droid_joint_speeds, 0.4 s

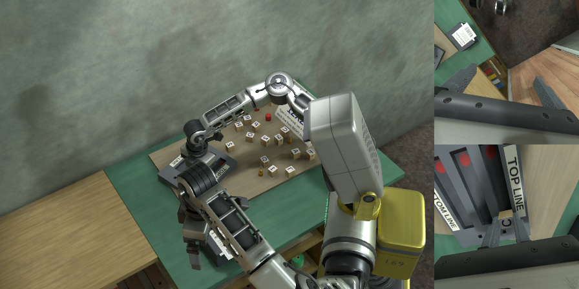R joints 103 37 -120 79 -75 72 153, 525 -243 67, 0 0 -100, -89 45 0, 25. L joints -21 144 55 82 139 -110 37, 372 233 448, 0 0 -100, 0 100 0, 110. Torso joints 382. Base. Camera 160 836 1453, 18 -65 -74, -97 -23 -4

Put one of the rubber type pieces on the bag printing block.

[-0.05, -0.02, -0.01, -0.02, -0.02, -0.05, 0.01, 1.00, 0.00, 0.00, 0.00, 0.00, 0.00, 0.00, 0.00, 0.00, 0.000, 0.000, 0.000, 0.000]
